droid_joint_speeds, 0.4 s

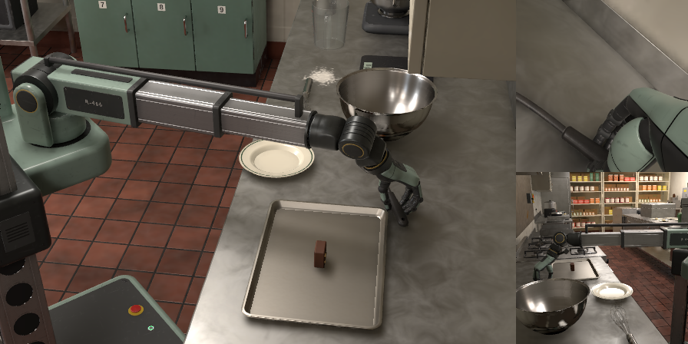R joints 56 90 185 179 22 -60 -37, 579 -663 19, 0 3 -100, 91 -42 -1, 18, tips 16 29 124, 21 62 126, 4 62 125, -13 62 121. Torso joints 613. Camera -497 -1685 1073, 47 69 -55, 82 -58 -2

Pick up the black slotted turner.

[0.09, 0.14, -0.032, -0.032, -0.02, -0.18, 0.25, 0.96, 0.000, 0.000, 0.000, 0.000, 0.000, 0.000, 0.000, 0.000, 0.000, 0.000, 0.000, 0.000, 0.000]
